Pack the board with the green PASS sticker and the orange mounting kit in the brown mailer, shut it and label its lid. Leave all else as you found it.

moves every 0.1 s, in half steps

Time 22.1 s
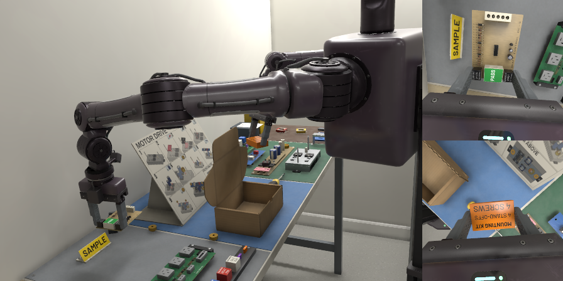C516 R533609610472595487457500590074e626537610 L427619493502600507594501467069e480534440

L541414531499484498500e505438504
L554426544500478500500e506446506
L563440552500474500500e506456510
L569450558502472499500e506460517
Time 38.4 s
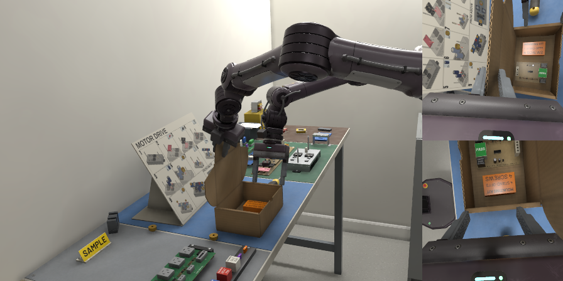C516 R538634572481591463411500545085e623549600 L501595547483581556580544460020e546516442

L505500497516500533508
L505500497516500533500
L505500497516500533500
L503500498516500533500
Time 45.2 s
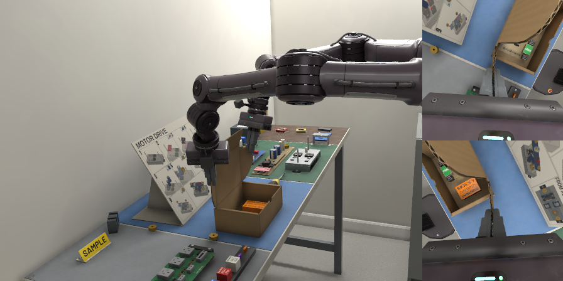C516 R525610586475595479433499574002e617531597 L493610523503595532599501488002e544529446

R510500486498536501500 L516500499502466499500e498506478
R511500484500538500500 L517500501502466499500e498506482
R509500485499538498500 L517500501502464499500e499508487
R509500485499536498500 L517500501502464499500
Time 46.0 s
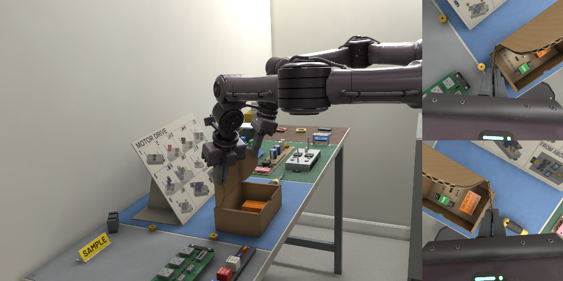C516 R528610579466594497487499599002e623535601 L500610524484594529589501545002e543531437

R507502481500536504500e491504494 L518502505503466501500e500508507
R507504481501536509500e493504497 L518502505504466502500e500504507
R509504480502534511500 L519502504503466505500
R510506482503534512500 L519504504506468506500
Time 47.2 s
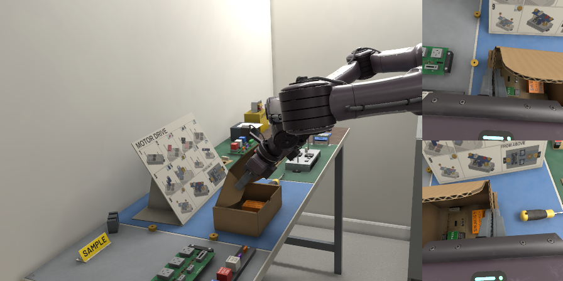C516 R535617568434567533546502589002e627545604 L512616526440574529544501590002e544541433

R517534489516500533500e492492495 L521524496517496527500e504514491
R516534492515500528500e466472479 L520524494515498528500e501506497
R513528494514500522500 L518526496514500526500e495490515
R510520496510500515500 L516526495514502526500
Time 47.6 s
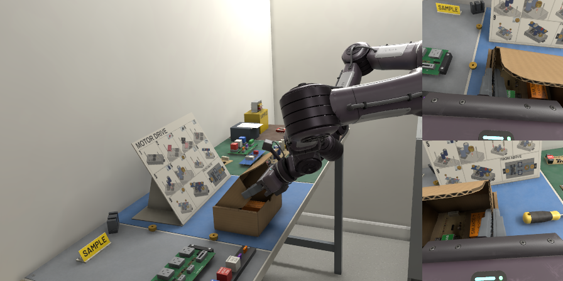C516 R538623566421547540547503588002e620539600 L516621524425557534541498591002e544542433

R504512500504500507500 L511520495509502522500
L508512497507502519500
L506506499505502511500
hold
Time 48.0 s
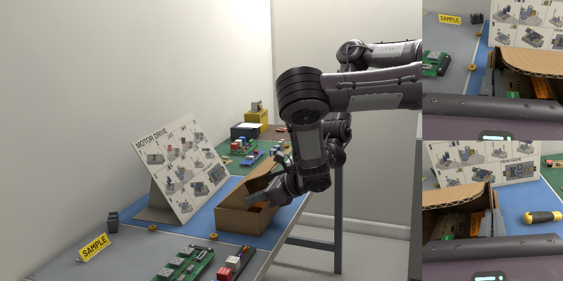C516 R538625566419541541546503589002e617538596 L517625524418543539542498591002e543536443

hold
hold
L502502499
hold
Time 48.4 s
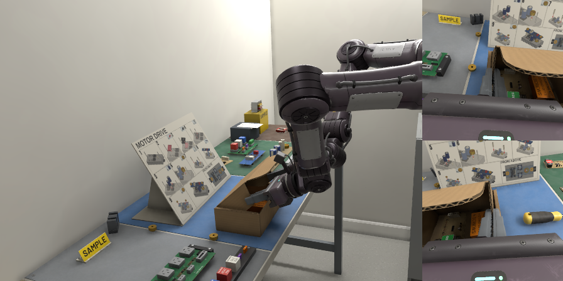C516 R538625566419541541546502589002e617538597 L517625523418543539542498591002e543536443

hold
R499500503
R498500504
hold
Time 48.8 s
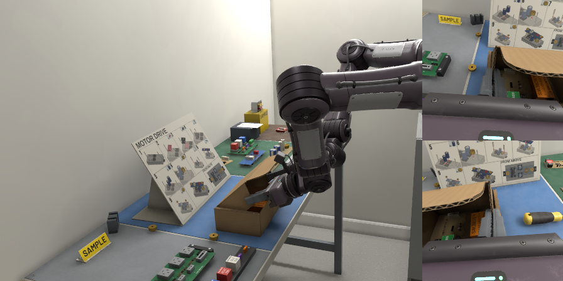C516 R538625567419541541546503589002e617537596 L517625524418542539542498591002e543536443

hold
R500500500499500498514
hold
L502500499500500500500
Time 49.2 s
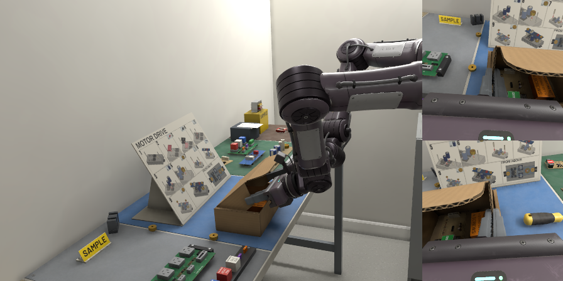C516 R538625567418541540545503589002e616537596 L517625523418542539542498591002e543536443

R503500501
hold
hold
R503498498
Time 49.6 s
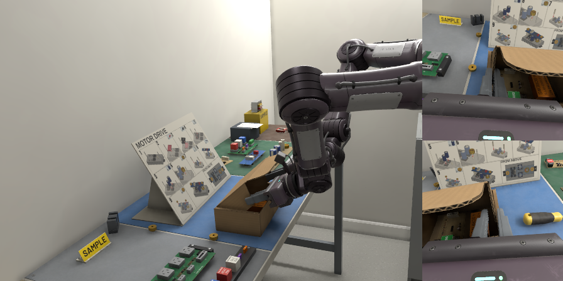C516 R538625567419542541546503589016e617537597 L517625523418542538542498591002e543536443

R516492492
R531484485
R533484493502498499500
R528490511503498498500
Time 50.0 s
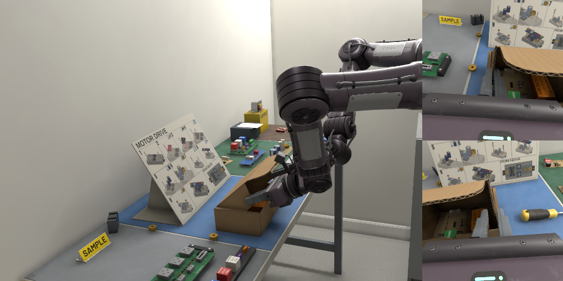C516 R543623565419542540545502589016e619536599 L517625523418542539542498591002e543536443

R522492519505496497500
R520494521505494497500
R519496519503494498500e502470499 L502500499
R519498519503496498500e527504521
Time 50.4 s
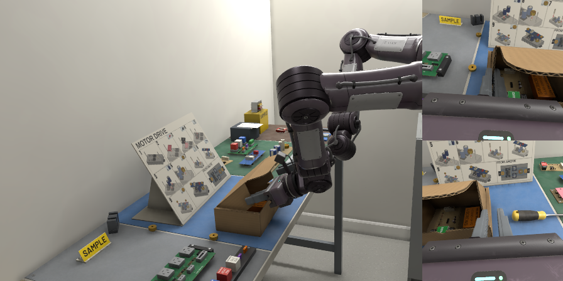C516 R547622570418543539542498591016e620529599 L517625524418542538542498591002e543536443

R521492522507492493500e559524545
R523482526512482485500e580512552
R517476515513474483500e580498544
R508474502513474480500e576504535
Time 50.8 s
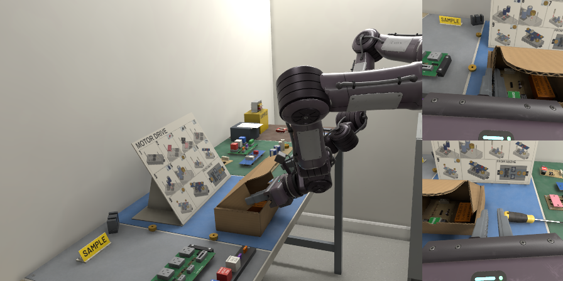C516 R551619574418548532530488595016e635531609 L517625524418542538542499591002e543536443

R502474492512474478500e569510527
R503476489512474478500e555508520
R504476491512474478500e540506515
R504474491511476476500e521498508
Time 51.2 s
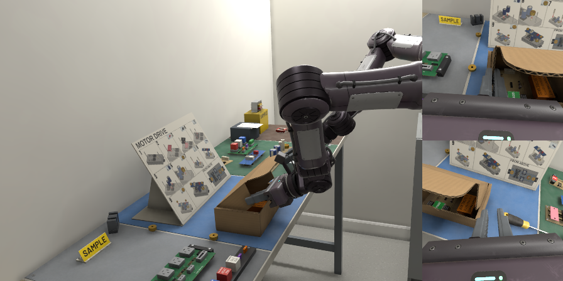C516 R551614573422559521508476597016e649532614 L517625524418542539542498591002e543536444

R504476491511476476500e503484501
R502476492512474478500
R504474491514474477500
R504474491513476475500
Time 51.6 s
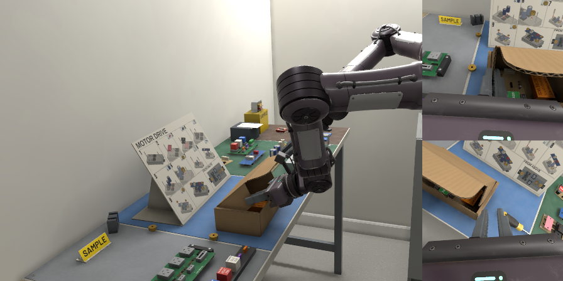C516 R552608571430570512484467593016e650527613 L517625524418542539542499591002e543536444

R505476492511476476500
R505474492512476478500
R505474492512476478500
R504476491511476476500
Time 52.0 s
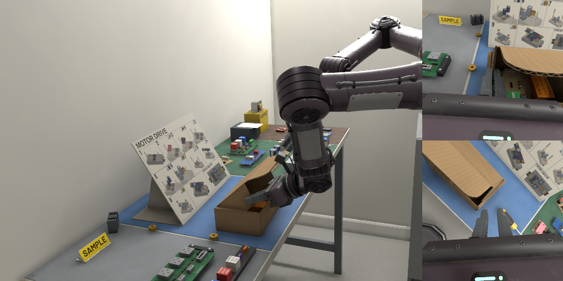C516 R553603570442581507461464585016e646520611 L517625524418542539542499591002e543536444

R500476488513474475500
R497476483514474477500
R491480478512476478500e452464469
R481484470512476478500
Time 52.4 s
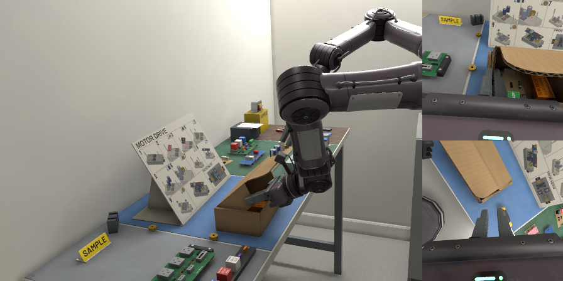C516 R552598567456590505439466572016e639513606 L517625524418542539542499591002e543536443

R467488459512476478500
R454492446511476476500
R447496439511476476500
R445498435512476478500e408490406
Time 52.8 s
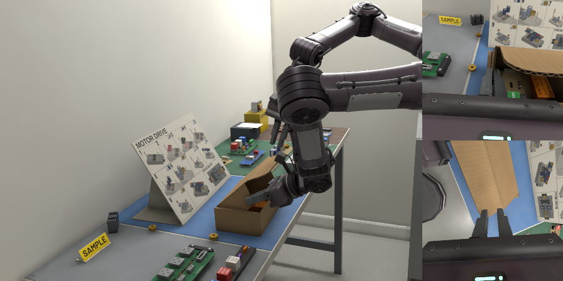C516 R542596556471596506421473556016e620508592 L517625524418542539542499591002e543536443

R452500443510478482500e425492410
R465498459506484487500
R481498477505490492500
hold
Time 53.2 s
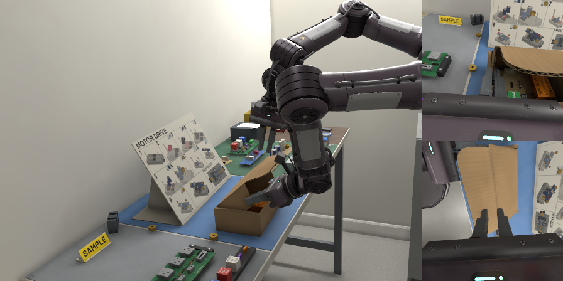C516 R533596547482598509412479543016e608507577 L517625523418542539542498591002e543536444

R501498502
hold
hold
R506502499500500500540
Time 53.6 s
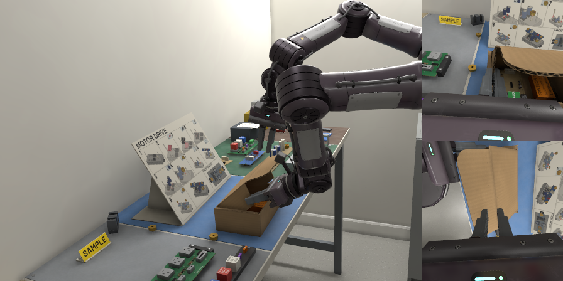C516 R533596547481598509412479543016e608507576 L517625524418542539542498591002e543536444

R508504497500500500540
R504506500500500500540
R503506501500500500540
R503506501500500500540
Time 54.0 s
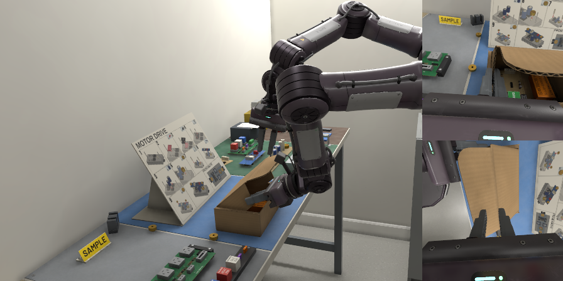C516 R534598547482598509412479543021e608507577 L517625523418542539542498591002e543536444

R503506501500500500540
R500508500500500500527
R500508500
R500510500
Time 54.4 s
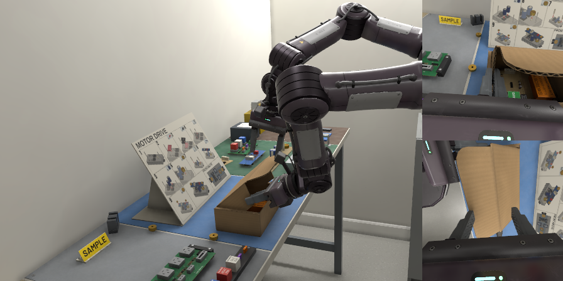C516 R533600547482598509412479543069e607509577 L517625523418542539542498591002e543536444

R501512502
R503512501
R504510500
R503508498
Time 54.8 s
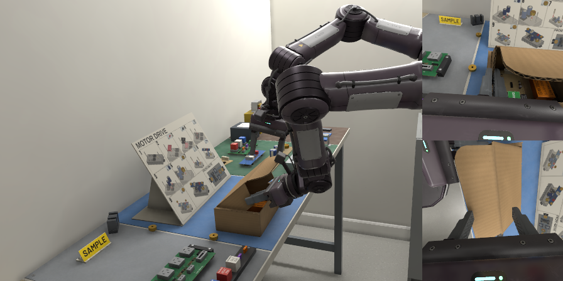C516 R534602547482598509412480543070e607510577 L517625523418542539542499591002e543536444

R502508499
hold
R502502499499500503500
R502500499
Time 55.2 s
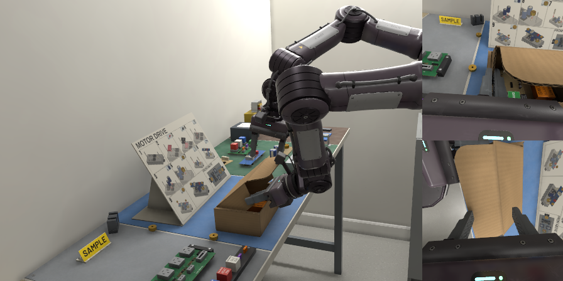C516 R534603547482598509412480543070e607511577 L517625523418542539542498591002e543536444

hold
L503500501502500499540
L502500499502500499540
L502500499500500500540
L502500499500500500540
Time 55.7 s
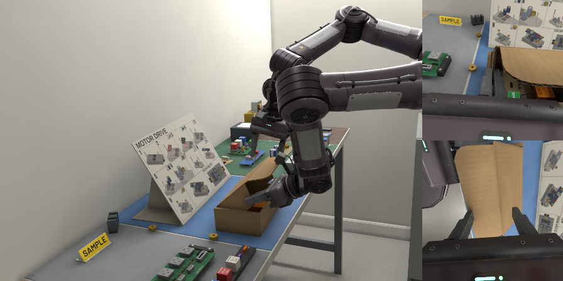C516 R534603547481598509412479543070e607511577 L517625523418542539542498591002e543536444

L503500501501500497540
L503498501501500497540
L502496499500500500540
L502498499501500502538
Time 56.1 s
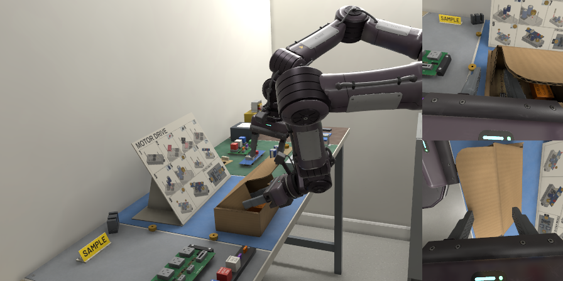C516 R534603547481598509412479543070e607511577 L517626523418542538542498591042e543536443

hold
hold
hold
hold
L504496500
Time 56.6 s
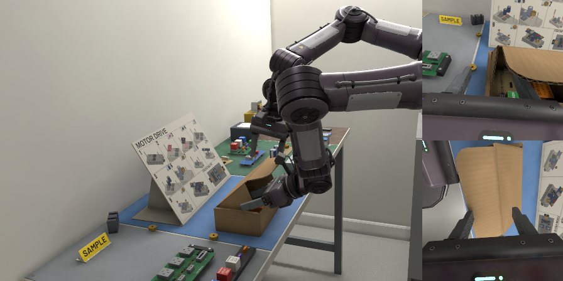C516 R534603547481598509412479543070e607511577 L517626523418542539542498591075e543536444

L521488492
L534482483497502499500
L527484471493512497500e500462486
L510490463490522495500e502462451
